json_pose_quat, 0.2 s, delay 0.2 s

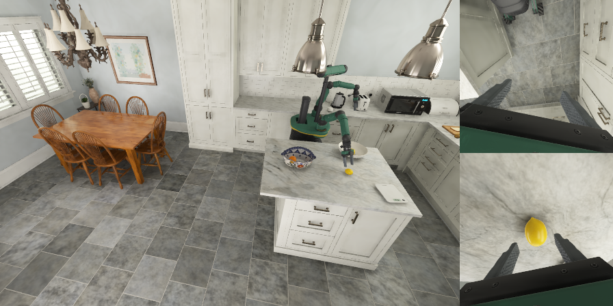R 245 -820 93, 26 -39 -89, 83 55 0, 74. L 505 165 293, 25 -12 -96, 43 90 0, 102. Base. Camera -561 -2625 1355, -17 80 -57, 98 20 -1
{"right": {"position": [0.245, -0.820, 0.093], "rotation": [0.210, 0.458, 0.856, -0.113], "gripper": 0.074}, "left": {"position": [0.505, 0.165, 0.293], "rotation": [0.134, 0.218, 0.966, -0.030], "gripper": 0.102}, "base": [0.000, 0.000, 0.000]}

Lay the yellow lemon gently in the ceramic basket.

{"right": {"position": [0.258, -0.839, 0.031], "rotation": [0.211, 0.458, 0.856, -0.115]}}
